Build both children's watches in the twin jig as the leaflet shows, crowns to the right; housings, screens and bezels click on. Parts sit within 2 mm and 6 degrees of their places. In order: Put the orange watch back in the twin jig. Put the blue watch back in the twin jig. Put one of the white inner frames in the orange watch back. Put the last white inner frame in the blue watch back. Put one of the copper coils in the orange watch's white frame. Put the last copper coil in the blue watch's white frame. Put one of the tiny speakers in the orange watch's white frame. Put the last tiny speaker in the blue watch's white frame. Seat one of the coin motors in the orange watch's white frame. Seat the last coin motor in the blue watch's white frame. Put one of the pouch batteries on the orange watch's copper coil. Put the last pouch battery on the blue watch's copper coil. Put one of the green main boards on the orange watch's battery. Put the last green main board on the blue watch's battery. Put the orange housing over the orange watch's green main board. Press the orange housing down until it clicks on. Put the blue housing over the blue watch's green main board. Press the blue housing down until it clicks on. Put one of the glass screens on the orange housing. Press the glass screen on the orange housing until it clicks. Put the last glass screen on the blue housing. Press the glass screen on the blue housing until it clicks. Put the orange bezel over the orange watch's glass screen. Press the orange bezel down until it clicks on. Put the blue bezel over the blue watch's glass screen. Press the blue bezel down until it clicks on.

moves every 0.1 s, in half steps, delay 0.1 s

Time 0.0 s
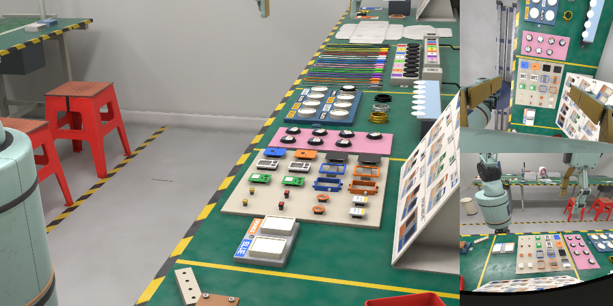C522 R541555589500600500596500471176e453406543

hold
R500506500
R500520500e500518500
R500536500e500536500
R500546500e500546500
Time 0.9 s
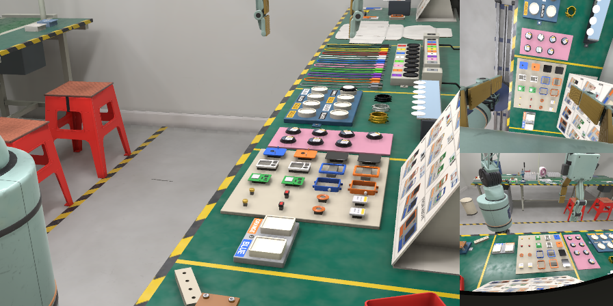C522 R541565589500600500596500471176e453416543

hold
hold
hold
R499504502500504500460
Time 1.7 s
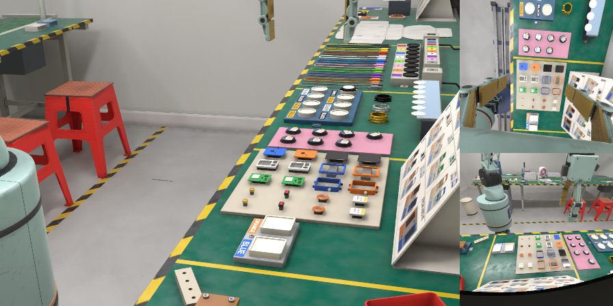C522 R541567589500600500592500462150e453417543

R500528504500536500460
R500530504500538500460
R500530504500538500460
R500532504501538498460
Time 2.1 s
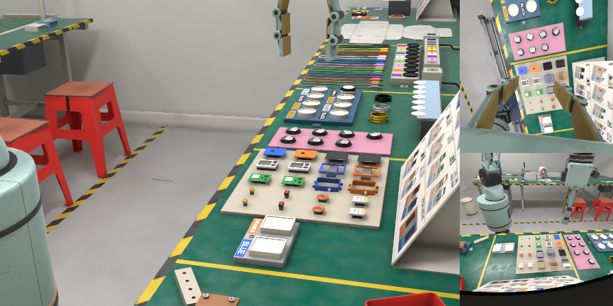C522 R541573590500600500579500439093e456419545

R500536504501536498460
R500540504500536500500
R500542504500538500500
R500542504500538500500
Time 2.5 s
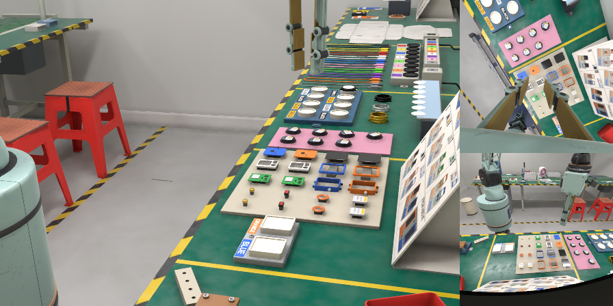C522 R541581591500600500560500420046e459421547

R498542504501538498500
R500546504501538498500
R500548504500538500500
R500550504500538500500
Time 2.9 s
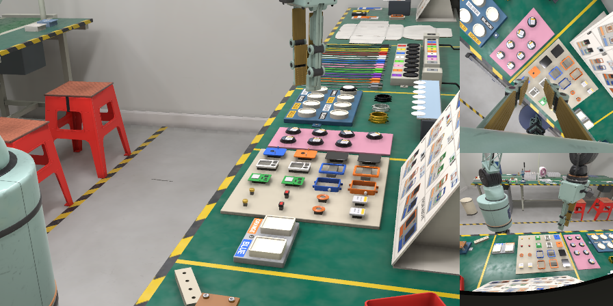C522 R541590592500600500535500406046e463425550

R500554504501538498500
R498554504501538498500
R500554504503536499500
R502558505502536501500
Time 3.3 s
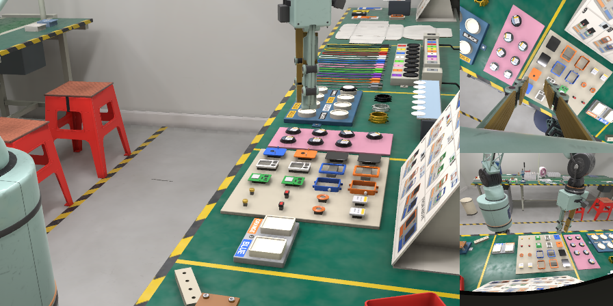C522 R540601593500600499507499400046e469430554

R498558504500536500500
R498556504501534498500
R499550502501530498500
R501538503501524498500
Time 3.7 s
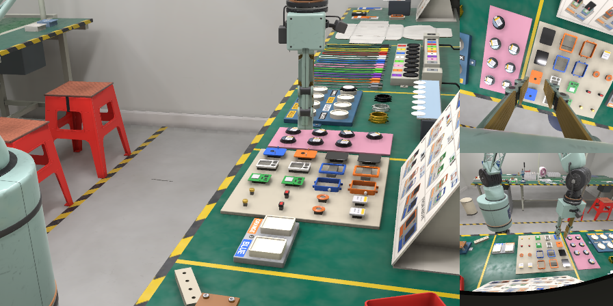C522 R540613594500600500482500402046e475436557

R501528503500516500500
R499514502500510500500
R500508500
hold
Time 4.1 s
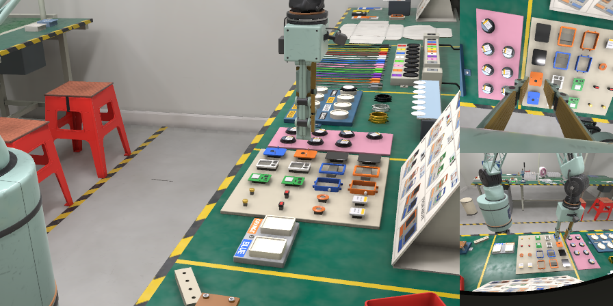C522 R541618594500600500471500404046e478440559

R500502500
hold
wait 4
R500522500
R499544502
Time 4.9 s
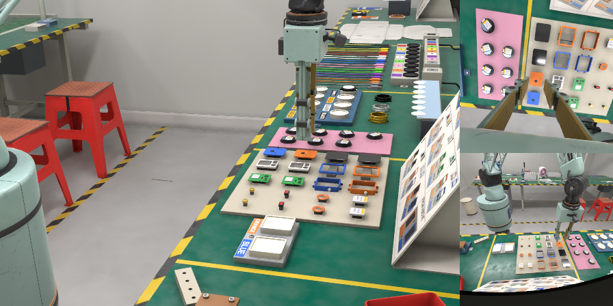C522 R540619594500600500471500404046e478440560

R499552502
R500538500
R500524500
R500514500
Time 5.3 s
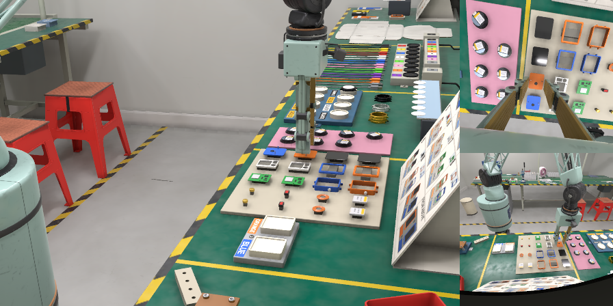C522 R540627594499600500471499404046e483445562

hold
R500502500
R500502500
R500502500500500500488
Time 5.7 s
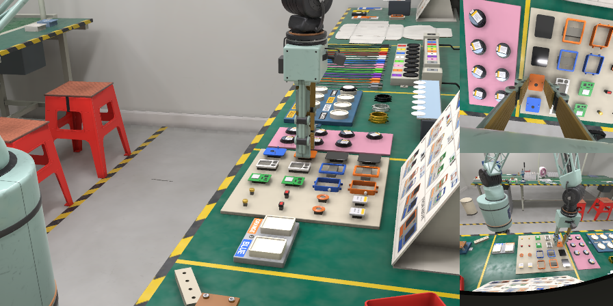C522 R540629594500600500471500404046e483446563

hold
hold
hold
hold
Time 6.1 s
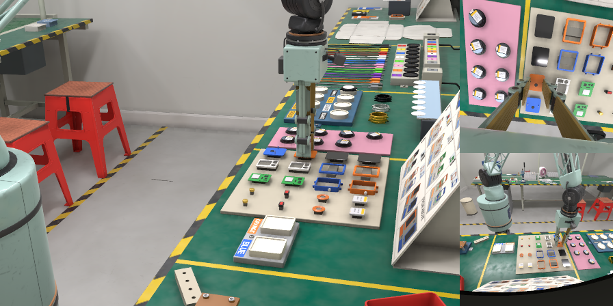C522 R540630594500600500471500404035e484447563

R500500500500500500497
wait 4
R500490500
R499478497
R497468487
R494466475
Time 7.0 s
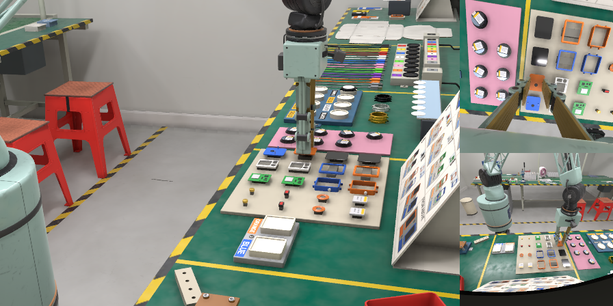C522 R540627594500600500471500404035e482445562

R489472454
R483480436
R478490418
R473496406
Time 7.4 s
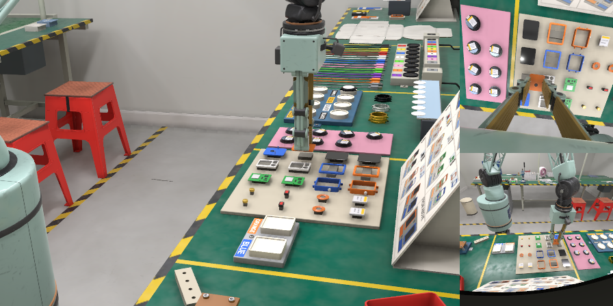C522 R538621583500600500471500404035e479439555

R473500400
R474500398
R473500400
R473500400
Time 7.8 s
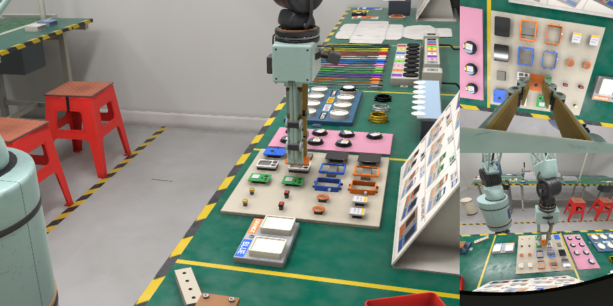C522 R532621562501600501471501404035e478434543

R473500400
R473502400
R473500400
R472500399
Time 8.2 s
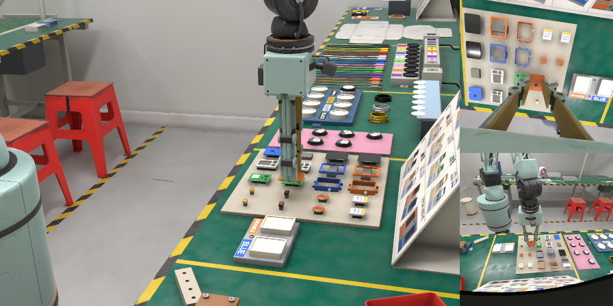C522 R526621542500600502471502404035e478430530

R473500400
R473500402
R476502408
R479504421
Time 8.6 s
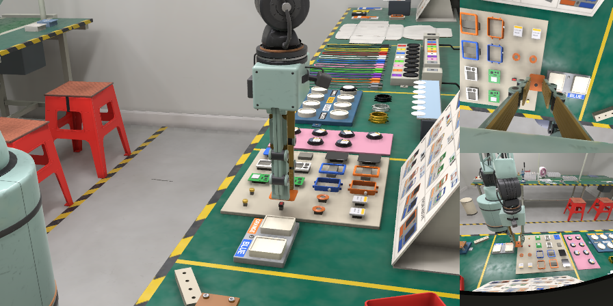C522 R521621521500600502471502404035e477427516

R485508439
R490510457
R494510475
R495508487
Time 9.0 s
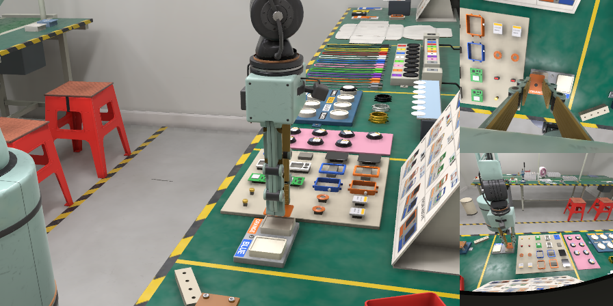C522 R517623509500600501471501404035e478427507

hold
hold
hold
hold
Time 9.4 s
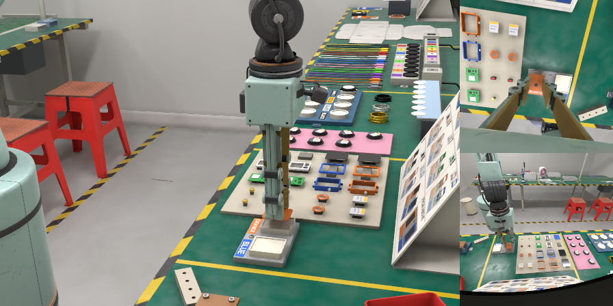C522 R517624508500600500471500404035e478428507

hold
hold
hold
R501510498
R500520496
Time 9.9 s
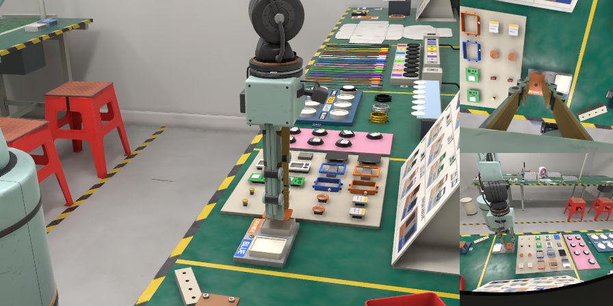C522 R517624508500600500471500404035e478428507

R499522497
R498516499
R500508500
R502504501501500498507
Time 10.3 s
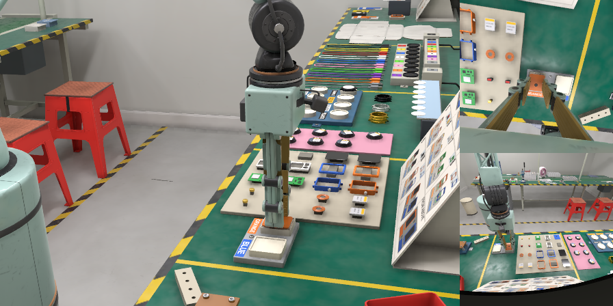C522 R517628507500600500471500404035e482430507

R500500500
hold
hold
hold
hold
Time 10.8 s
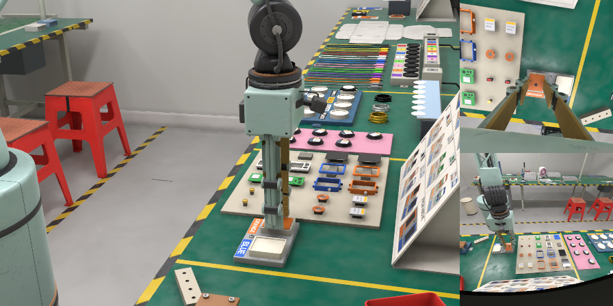C522 R517628507500600500471500404042e482430506

R500488500
R501478503
R501474512
R502480528499500502504
R503484548
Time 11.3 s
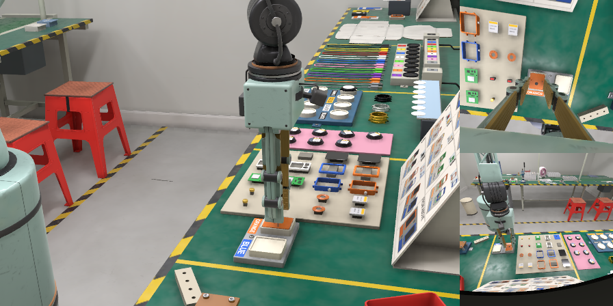C522 R517624508501600500471501404042e479428507

R504488569
R505496589
R506500601
R507500608
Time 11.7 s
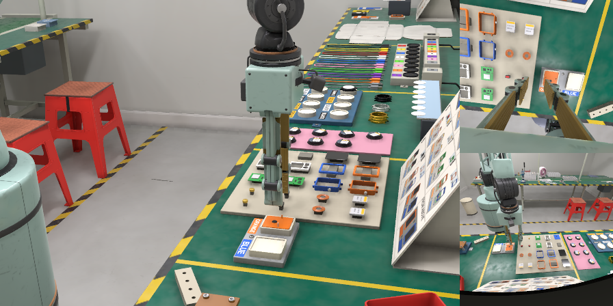C522 R518622522500600499471499404046e477427517

R505500607
R505500607
R507500608
R507500608
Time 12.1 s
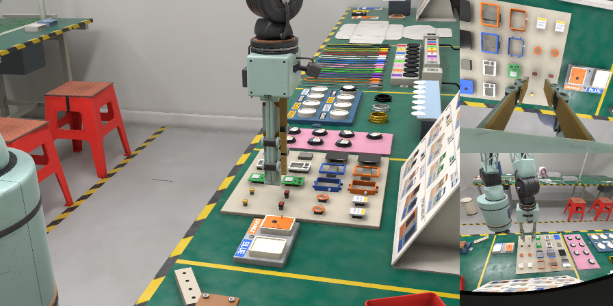C522 R519622544500600498471498404046e475428533

R507502608
R505502607
R507502608
R507502608
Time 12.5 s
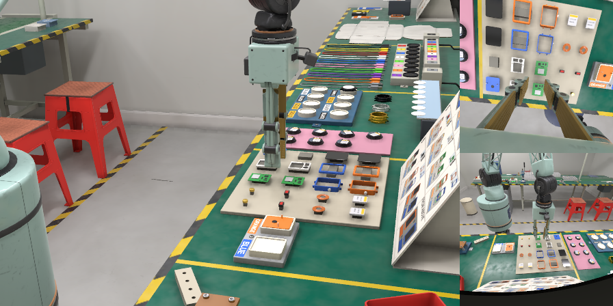C522 R521622566500600498471498404046e474431547

R506506606
R505512598
R507516586
R504518564
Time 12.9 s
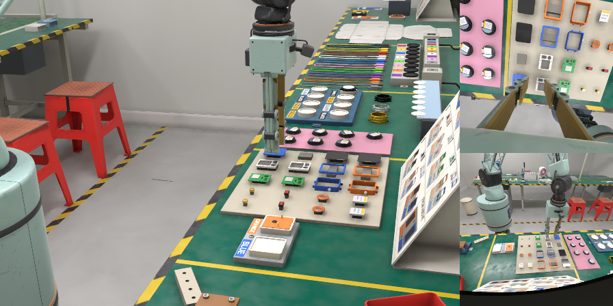C522 R522623588500600498471498404046e472436560

R502518546
R502514528
R502508514
R502502505
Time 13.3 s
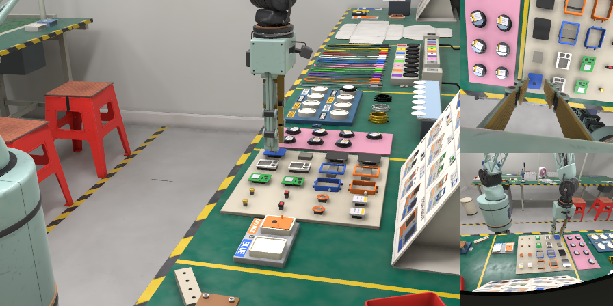C522 R523626599500600499471499404046e473440567

hold
hold
hold
hold
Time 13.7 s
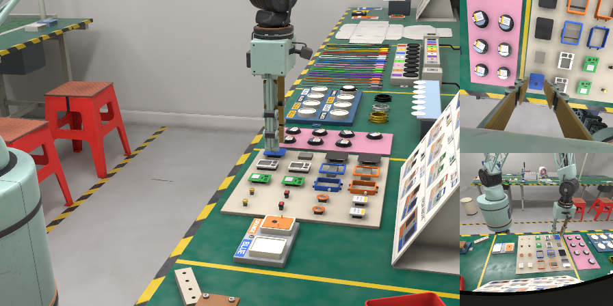C522 R523627600500600500471500404046e473440567

hold
hold
R500508500
R497514501
R499514502
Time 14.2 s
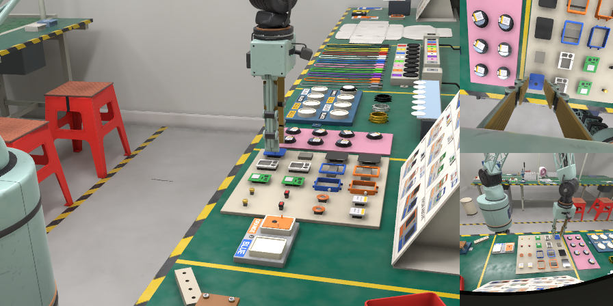C522 R523628600500600500471500404046e474440567

R500508500
hold
R500504500
hold
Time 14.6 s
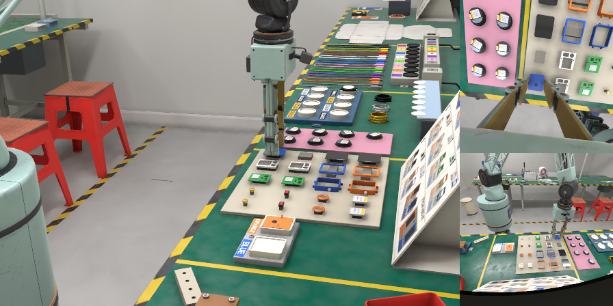C522 R523629600500600500471500404046e475442568

R500500500500498500487
hold
hold
hold
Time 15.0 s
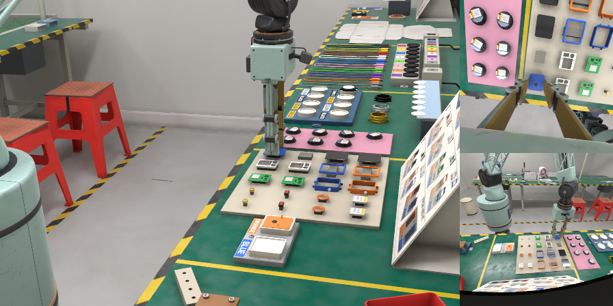C522 R523629600500600500472500404038e475442568

hold
hold
R500490500
R501478498
R499468488
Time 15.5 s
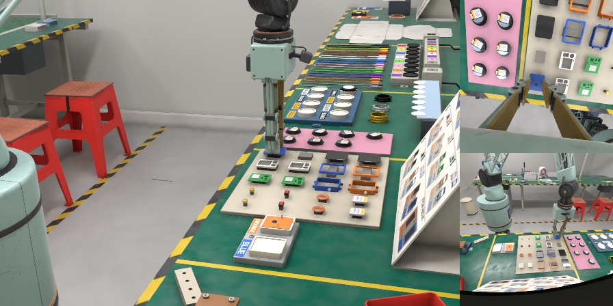C522 R523628600500600500472500404035e474441568

R496468471
R493474445
R492480425
R491490404
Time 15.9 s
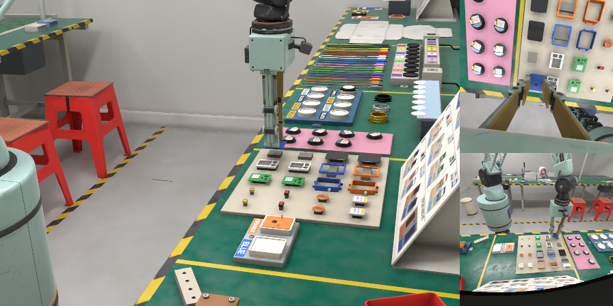C522 R522622592500600500472500404035e471436562

R489496392
R489500383
R489500383
R488500385
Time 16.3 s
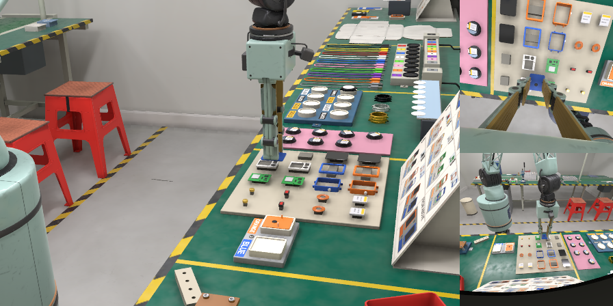C522 R520621569500600501472501404035e472431549

R486500384
R489502383
R489500383
R488500385
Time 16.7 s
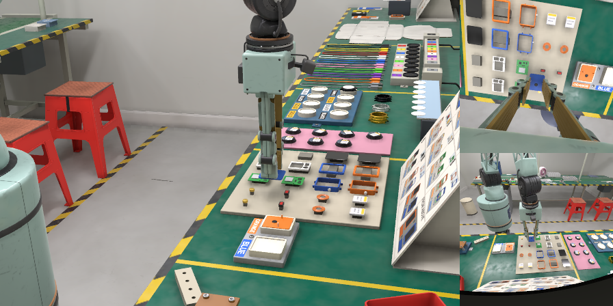C522 R517621545500600502472502404035e474427533

R486500384
R489500383
R489500383
R489500383
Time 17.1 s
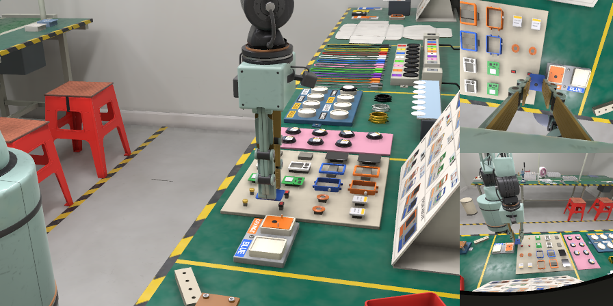C522 R514621521500600502472502404035e475425517

R488502385
R488504394
R491508409
R494512430
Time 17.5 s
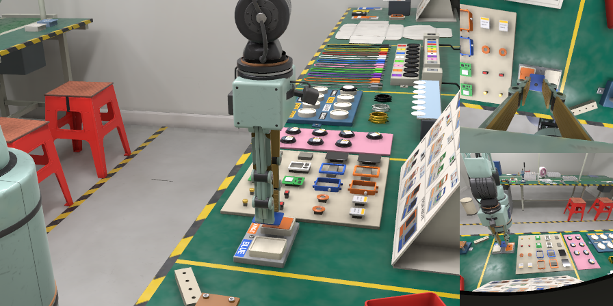C522 R512621498500600502472502404035e475425500

R496514449
R497512470
R499508484
R501504494
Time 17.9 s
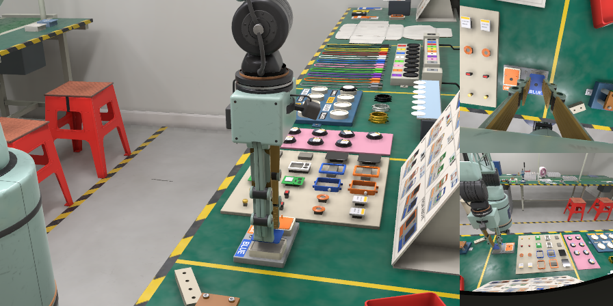C522 R511624488500600501472501404035e476426492

hold
hold
hold
hold
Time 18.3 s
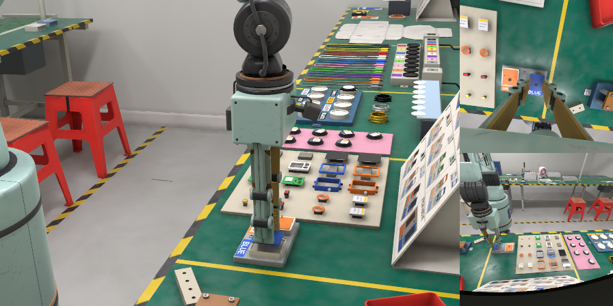C522 R511624488500600500472500404035e477427492

hold
hold
R500508500
R500516500
R500518500
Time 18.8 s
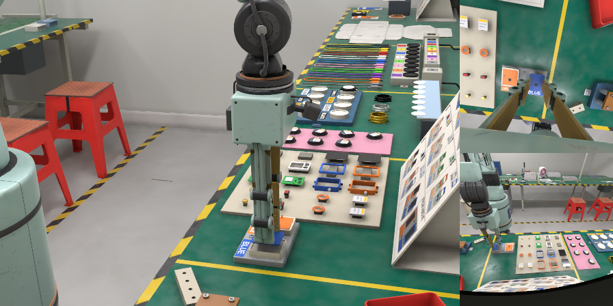C522 R511625488500600500472500404035e477427492

R500512500
R500508500
R500504500500500500507
hold
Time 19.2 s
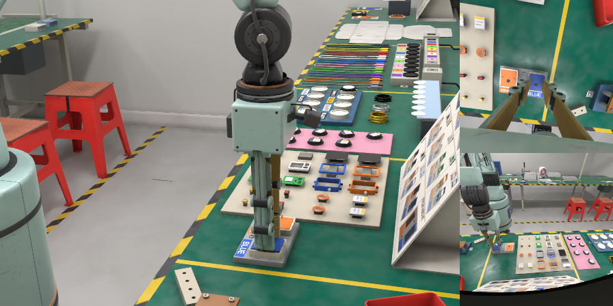C522 R511628488500600500472500404035e480429492

hold
R500502500
hold
hold
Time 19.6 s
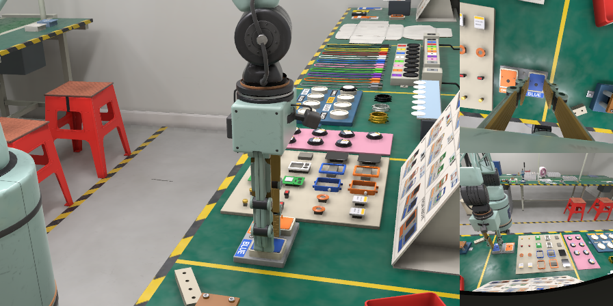C522 R511628488500600500472500404042e480429492

hold
R500488500
R499478502
R501474512
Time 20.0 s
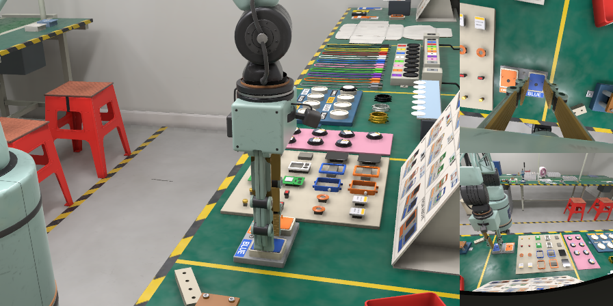C522 R511626488500600500472500404042e479429492

R507480526500500500507
R515484547
R518490567
R523496585
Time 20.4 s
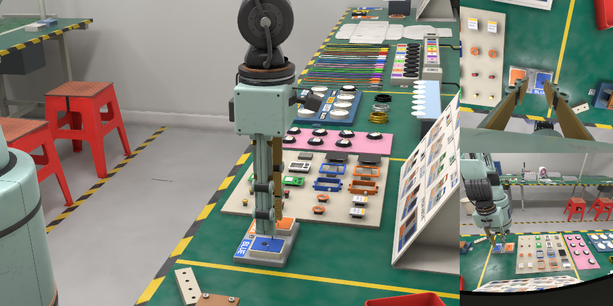C522 R513622495500600500471500404049e476426496

R526500597
R527500603
R527500603503500499500
R527500603
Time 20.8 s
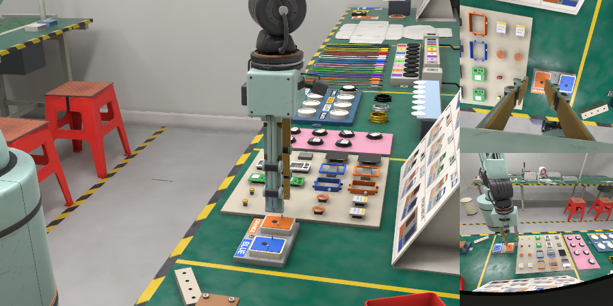C522 R519622515499600498472498404049e477427511

R527500604
R527500604
R527500604
R529502604
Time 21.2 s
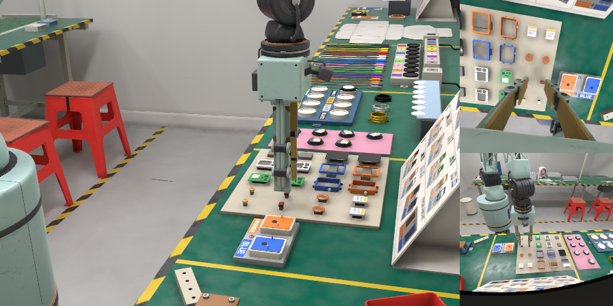C522 R524622536500600498471498404049e478429525

R527504603
R527504604505502498500
R527508603
R526514593
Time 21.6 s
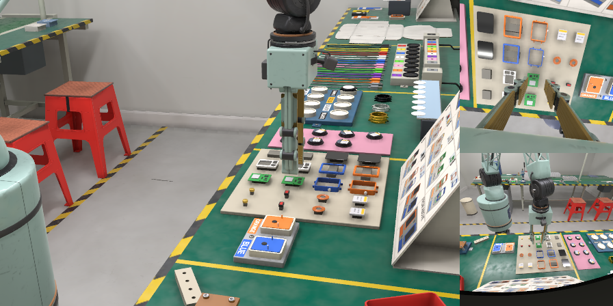C522 R530622558500600498470498404049e478433539

R522520582
R516520562
R514520545
R509512527
